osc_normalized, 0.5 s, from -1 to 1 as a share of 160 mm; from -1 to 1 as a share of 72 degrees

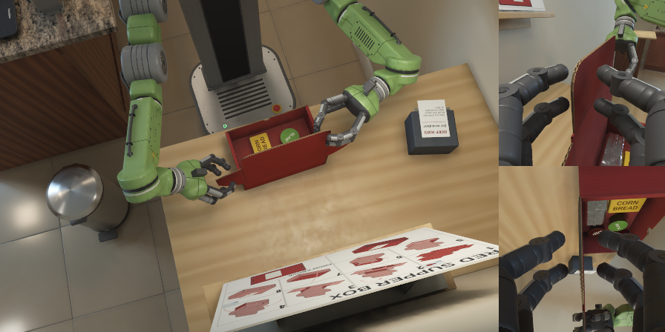R 628 -172 195, -2 64 -77, -100 1 3, 30, tips 19 -23 146, 18 23 146, -18 23 147, -18 -23 147. L 628 92 288, 37 -93 0, -93 -37 -1, 26, tips 19 21 146, 18 -21 147, -18 -20 146, -18 21 147. Base. Camera 948 -125 1253, -30 2 -95, 31 95 -8

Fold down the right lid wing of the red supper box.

[0.006, 0.004, -0.001, 0.000, 0.000, 0.000, 0.65, 0.000, 0.024, -0.003, 0.000, -0.033, -0.003, 0.000, -0.031, -0.003, 0.000, 0.038, -0.001, 0.006, 0.003, 0.001, 0.000, 0.000, 0.000, 0.73, 0.000, -0.031, 0.001, 0.000, 0.033, -0.001, 0.000, 0.031, -0.002, 0.000, -0.033, -0.001, 0.000, 0.000, 0.000]
